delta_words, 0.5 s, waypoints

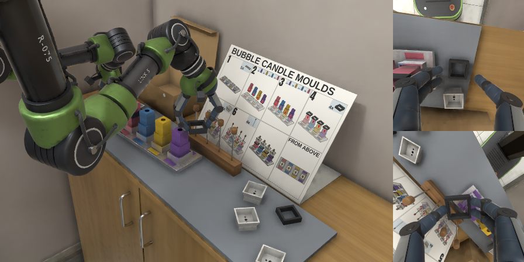R 17 520 849, 0 100 -1, -99 0 -16, 40, tips 0 -29 145, 12 29 146, -12 29 146. L -253 614 1096, 0 100 0, -68 0 73, 59, tips 0 39 146, 12 -37 146, -12 -37 147. Base. Camera 678, 2 54 84, 100 -3 0

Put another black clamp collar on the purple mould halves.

R left 44 down 16 away 36 tipaway 1 ccw 36 close 16t500509498i500492498m500492498 L near 1 tipaway 0 open 1t500500500i500500500m500500500 B500500500
